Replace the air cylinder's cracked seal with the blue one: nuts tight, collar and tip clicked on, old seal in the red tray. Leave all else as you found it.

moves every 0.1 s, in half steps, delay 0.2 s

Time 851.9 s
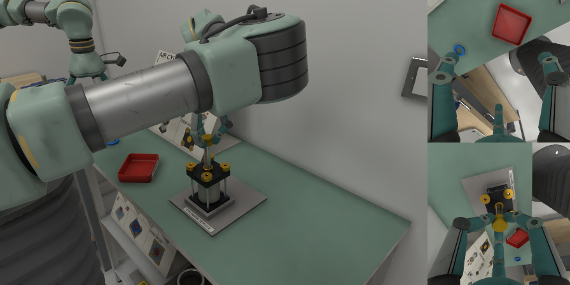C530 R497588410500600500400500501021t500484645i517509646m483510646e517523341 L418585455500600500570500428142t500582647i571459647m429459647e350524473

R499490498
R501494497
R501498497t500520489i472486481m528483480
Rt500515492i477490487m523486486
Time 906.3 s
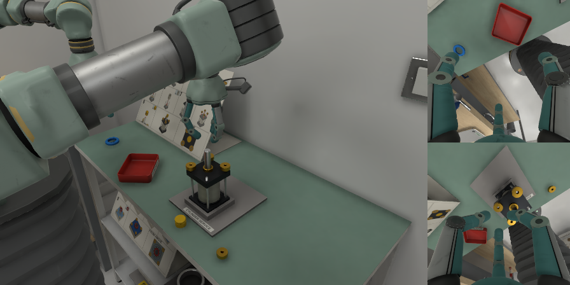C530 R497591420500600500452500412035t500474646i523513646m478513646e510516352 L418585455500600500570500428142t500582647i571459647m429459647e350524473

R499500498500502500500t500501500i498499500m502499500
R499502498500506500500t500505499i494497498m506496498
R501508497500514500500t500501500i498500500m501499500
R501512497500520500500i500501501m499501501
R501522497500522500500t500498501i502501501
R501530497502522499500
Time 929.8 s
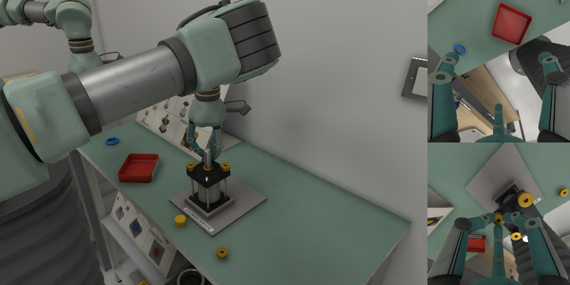C530 R497605420500600500467500406017t500483647i514508646m485507646e510522354 L417585455500600500570500429142t500582647i571459647m429459647e350524473

R500504496500378500500m500502501
R500496496500414500500
R500488496500462500500m501502501
R500486496500528500500m501503501
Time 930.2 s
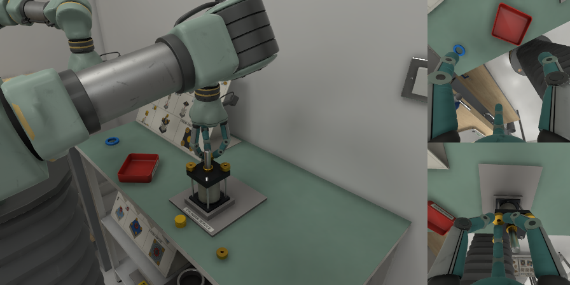C530 R497605420500600500540500408017t500483647i514509646m485507646e509521355 L417585455500600500570500428142t500582647i571459647m429459647e350524473

R500488496502580499500
R500492496502612499500m500499500
R498496496500624500500
R498498496500626500500
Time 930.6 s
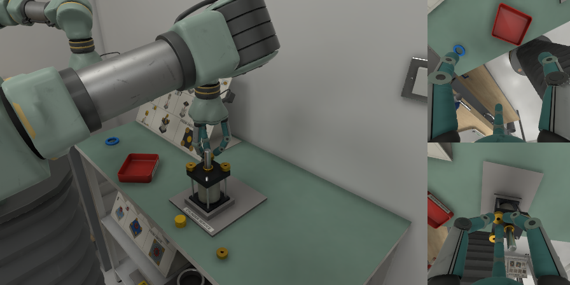C530 R498603420500600500521500402017t500484647i514508647m486510647e510520354 L418585455500600500570500428142t500582647i571459647m429459647e350524473

R499500498500620500500m500499499e497508508
R501508497500584500500
R500516496500536500500
R500514496500470500500
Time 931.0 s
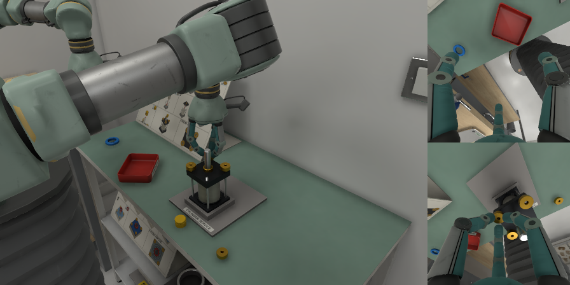C530 R497603420500600500449500414017t500484647i514508647m486508647e510521354 L418585455500600500570500428142t500582647i571459647m429459647e350524473

R500508496500418500500
R501508497500384500500m500501501
R501508497500374500500
R500506496500370500500m500502502
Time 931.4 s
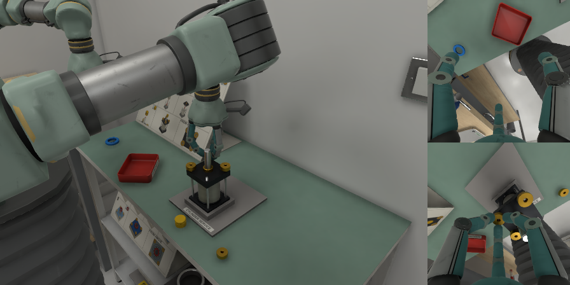C530 R497605420500600500467500406017t500483647i514508647m486507646e510522354 L417585455500600500570500429142t500582647i571459647m429459647e350524473

R500506496500378500500
R500496496500414500500m500503502
R502488495500462500500
R503488496500528500500
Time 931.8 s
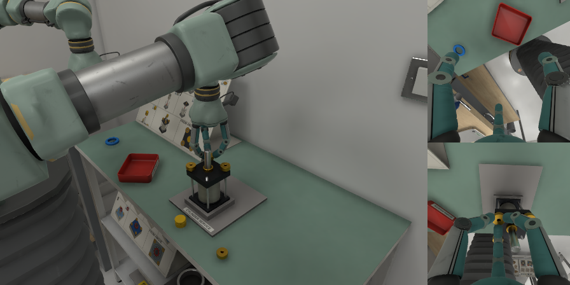C530 R497605420500600500540500408016t500483647i514509647m486507646e509521354 L417585455500600500570500428142t500582647i571459647m429459647e350524473

R501488497500580500500
R498492496499612498500m500499499
R498496496499624498500
R498498496499626498500
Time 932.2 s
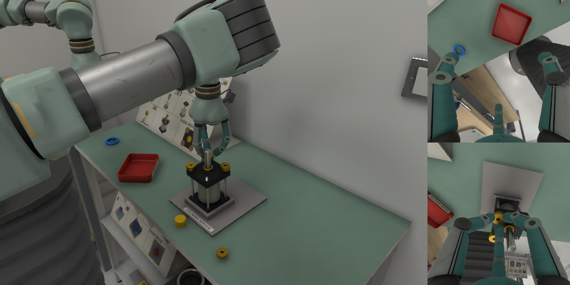C530 R498603420500600500521500402017t500484647i514508647m486510648e509520354 L418585455500600500570500428142t500582647i571459647m429459647e350524473

R499500498500620500500
R501508497500584500500
R500516496500536500500
R500514496502470499500
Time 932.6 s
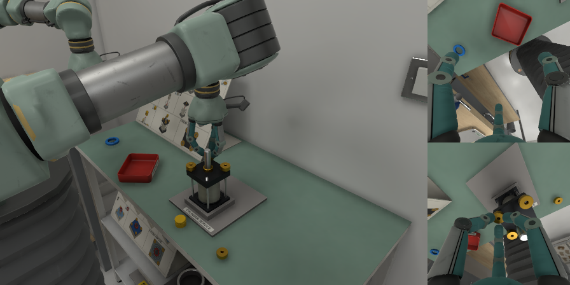C530 R497603420500600500449500414017t500484647i514508647m486508647e510521354 L417585455500600500570500428142t500582647i571459647m429459647e350524473

R500508496502418499500
R500508496500384500500
R501508497500374500500
R501506497500370500500m500502502
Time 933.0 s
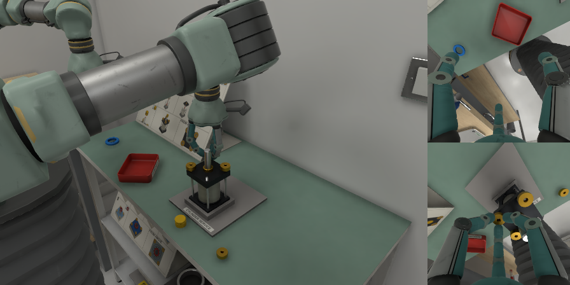C530 R497605420500600500467500406017t500483647i514508647m486507646e510522354 L417585455500600500570500429142t500582647i571459647m429459647e350524473

R500504496500378500500
R500496496500414500500m500502502
R500488496500462500500
R503488496500528500500
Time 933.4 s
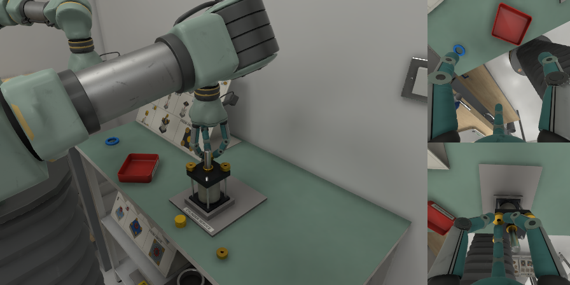C530 R497605420500600500540500408017t500483647i514509647m486507646e509521354 L417585455500600500570500428142t500582647i571459647m429459647e350524473

R500490496500580500500
R500494496500612500500m500500499e497498504
R498496496500622500500m500499499
R499496498499626498500
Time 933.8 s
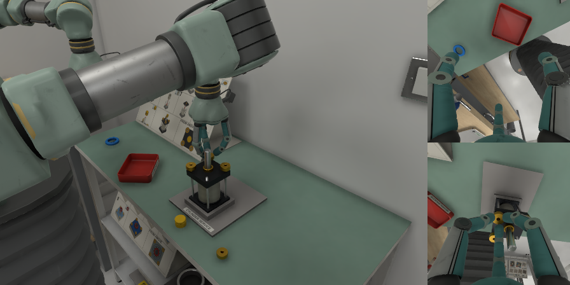C530 R498603420500600500521500402017t500484647i514508647m486509648e509520354 L418585455500600500570500428142t500582647i571459647m429459647e350524473

R499498498499620498500
R498508496500584500500
R500516496500536500500
R500516496500470500500
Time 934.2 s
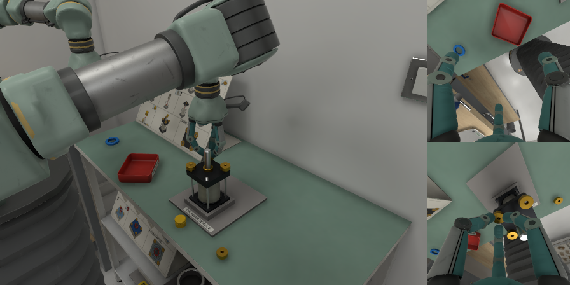C530 R497603420500600500449500414017t500484647i514508647m486508647e509520354 L417585455500600500570500428142t500582647i571459647m429459647e350524473

R500508496500418500500
R500506496500386500500
R500506496500374500500
R501506497500370500500
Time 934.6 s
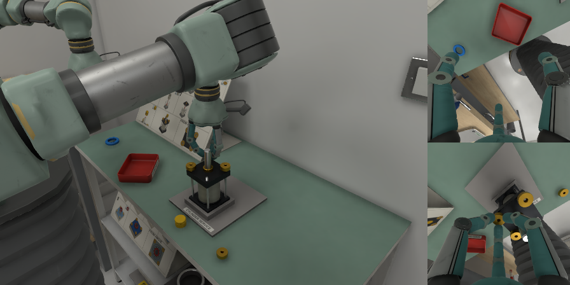C530 R497605420500600500467500406017t500484647i514509646m485507646e509521355 L417585455500600500570500429142t500582647i571459647m429459647e350524473

R500506496500376500500m501502501
R500506496500414500500
R500506496500456500500i501499500
hold
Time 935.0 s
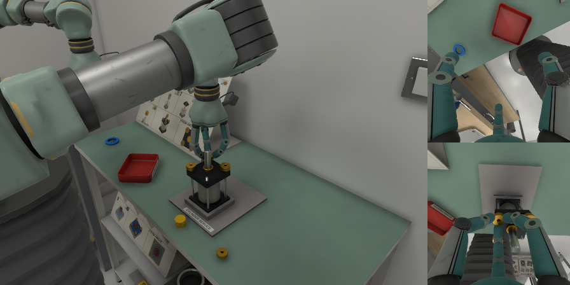C530 R497605420500600500540500408017t500484647i514509646m485507646e509520355 L417585455500600500570500428142t500582647i571459647m429459647e350524473

hold
hold
R502496495m501502501
R502486495500506500500i501499501
